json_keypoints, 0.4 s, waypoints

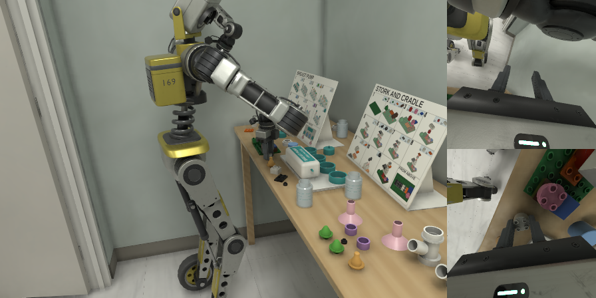R 303 -68 19, 0 0 -100, 84 55 0, 30. L 156 203 352, -49 38 -78, 9 92 39, 46. Base. Camera -250 -1230 552, 28 89 -36, 94 -33 -9
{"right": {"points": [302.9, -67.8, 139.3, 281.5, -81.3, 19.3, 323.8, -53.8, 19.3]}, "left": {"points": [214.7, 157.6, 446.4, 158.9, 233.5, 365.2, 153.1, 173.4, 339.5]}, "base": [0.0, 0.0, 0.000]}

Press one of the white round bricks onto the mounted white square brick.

{"right": {"points": [303.3, -66.8, 163.2, 294.4, -71.5, 43.2, 311.8, -61.5, 43.2]}}
